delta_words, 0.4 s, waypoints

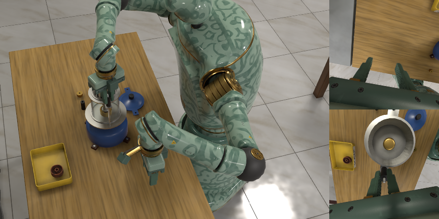R -138 1097 1001, 0 100 1, 78 0 63, 14. L 10 1091 708, 0 100 1, -31 -1 95, 55. Base. Camera 1361, 4 75 66, 100 -5 0

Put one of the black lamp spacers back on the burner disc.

R down 3 close 14 L right 0 B500500500
